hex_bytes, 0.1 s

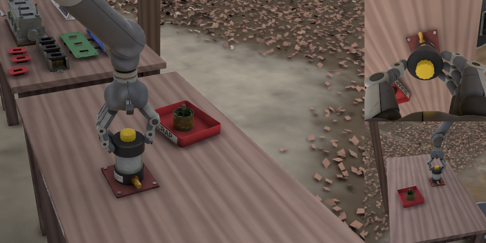R -128 684 1075, 0 100 0, -99 0 -15, 85, tips 0 -56 176, 30 47 178, 0 53 178, -30 47 178. Base. Camera 821, 1 50 86, 100 -3 0

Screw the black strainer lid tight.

8008008007F5801A638C180083A7EC8007E27FA8007D47F98007E27FA800800800
